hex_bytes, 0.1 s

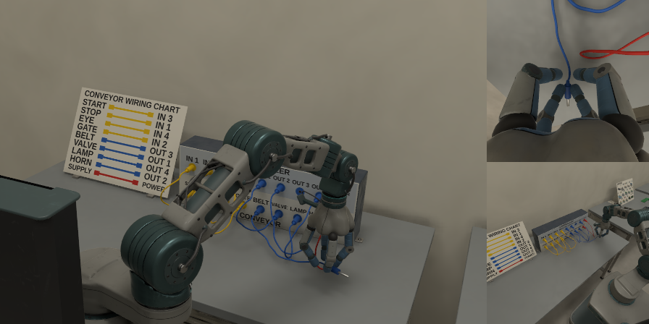R 240 759 1211, 0 100 0, 100 0 -1, 26, tips 0 -27 157, 27 0 157, 0 19 160, -19 0 159. Base. Camera 1625, 2 38 92, 100 -5 0

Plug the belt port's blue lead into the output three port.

7E371A7CC800800800ED9800800800800800800800800800800800800800800800
